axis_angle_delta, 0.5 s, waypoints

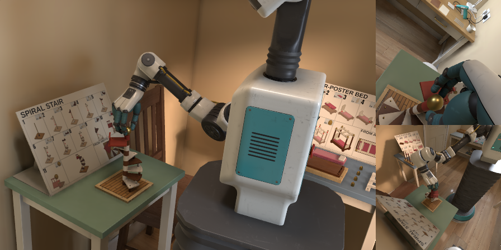R 482 -333 231, 0 0 -100, 26 96 0, 28, tips 15 25 124, 24 69 125, 6 68 125, -10 40 66, -22 39 59. Base. Camera -84 852 872, 26 -87 -42, -94 -33 10

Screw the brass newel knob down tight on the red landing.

position: 0.1 0.0 0.0; rotation: 0.61 0.14 0.78 0.1; gripper: 2.0; thumb: 0.0 0.1 0.0; index: 0.0 -0.8 0.0; middle: 0.0 -0.6 0.0; ring: 0.0 0.0 0.0; little: 0.0 0.0 -0.1
base: 0.0 0.0 0.0
